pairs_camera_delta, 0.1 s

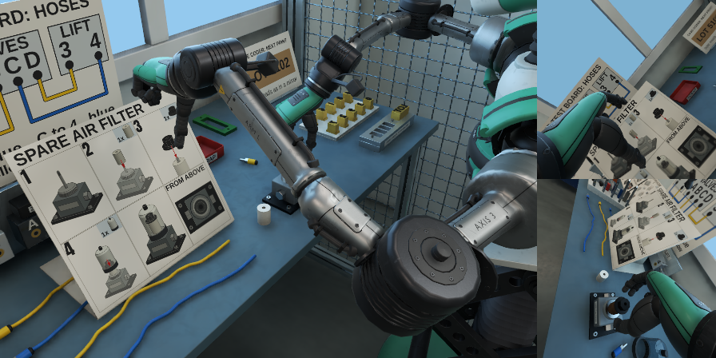R 52 -56 985, 1 83 56, -95 19 -25, 52, tips 15 13 124, 24 80 126, 6 80 125, -10 41 65, -22 40 58. L -167 -105 753, -33 61 72, 48 77 -43, 96, tips 15 12 123, 24 -105 124, 6 -106 125, -10 -40 67, -22 -39 60. Base. Camera 627, -1 -83 -56

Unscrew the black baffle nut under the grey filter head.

R: position x=-1 y=-1 z=+0 rotation rx=+0.4 ry=+21.6 rz=+15.4 grip=+1 thumb thumb_x=+1 thumb_y=-1 thumb_z=+0 index index_x=+0 index_y=+0 index_z=+0 middle middle_x=+0 middle_y=+0 middle_z=+0 ring ring_x=+0 ring_y=-1 ring_z=+1 little little_x=+0 little_y=+0 little_z=+1 | L: position x=+0 y=+0 z=+0 thumb thumb_x=+0 thumb_y=+0 thumb_z=+0 middle middle_x=+0 middle_y=+0 middle_z=+0 ring ring_x=+0 ring_y=+0 ring_z=+0 little little_x=+1 little_y=+0 little_z=+0
